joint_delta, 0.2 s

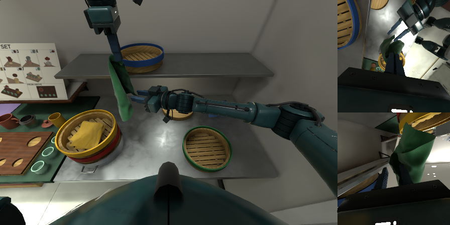R joints 69 24 -87 97 20 -11 51, 516 130 292, 43 89 -18, -90 43 -1, 33. L joints 118 29 -95 77 112 -103 148, 502 156 456, 0 -1 -100, -99 -15 0, 3. Torso joints 481. Base. Head 0 46. Camera 110 0 611, 70 0 -72, 0 -100 0

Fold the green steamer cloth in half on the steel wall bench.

R501497500496501501500500 L500500500500500500500501 B500500500 E501500
